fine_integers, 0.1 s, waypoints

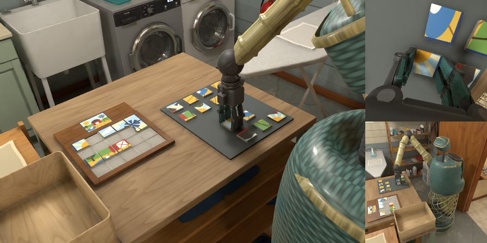R 593 -212 29, 0 0 -100, -100 5 0, 50. Base. Camera -112 534 794, 64 -48 -59, -65 -76 -8
59323,-21162,2935,21609,-22765,36,4959,0,0,0

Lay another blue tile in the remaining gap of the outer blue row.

60219,-19930,5293,22875,-21502,33,4666,-1,1,-5
